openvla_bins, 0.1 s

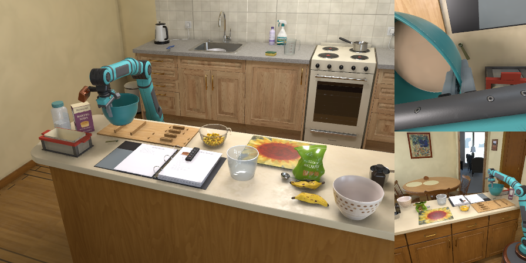R -456 -92 1948, 10 79 60, -29 60 -74, 5. Base. Camera 1851, -4 -90 -44

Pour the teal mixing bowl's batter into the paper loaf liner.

128 128 128 128 128 128 0 130 118 128
